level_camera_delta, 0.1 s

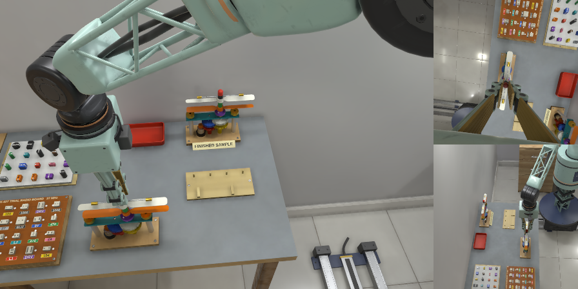R -214 671 406, 0 100 0, -9 0 100, 14. Base. Camera 879, 0 78 63, 100 -1 0

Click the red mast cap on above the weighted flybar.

R501513500500500500487 B500500500
